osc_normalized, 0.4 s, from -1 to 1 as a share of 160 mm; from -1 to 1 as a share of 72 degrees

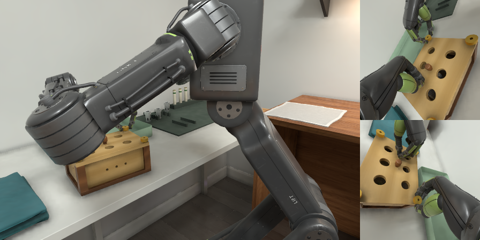R 374 -56 881, 1 0 -100, 90 43 1, 16, tips 11 31 124, 24 63 125, 5 61 125, -10 43 56, -22 42 51. L 418 100 880, 0 -1 -100, -27 96 -1, 0, tips 13 -43 123, 18 -50 125, 4 -48 124, -10 -43 56, -22 -41 51. Base. Camera -26 768 1192, 22 -92 -31, -97 -22 -3

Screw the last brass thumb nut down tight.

[-0.001, 0.002, 0.000, 0.000, 0.000, 0.000, 0.35, -0.007, -0.094, 0.007, 0.000, 0.070, 0.007, 0.007, 0.076, 0.006, 0.001, -0.002, 0.019, -0.003, -0.011, 0.023, -0.001, 0.002, 0.000, 0.000, 0.000, 0.000, 1.00, 0.000, 0.000, 0.000, 0.000, 0.000, 0.000, 0.000, 0.000, 0.000, 0.000, 0.000, 0.000, 0.000, 0.000, 0.000, 0.000, 0.000, 0.000]
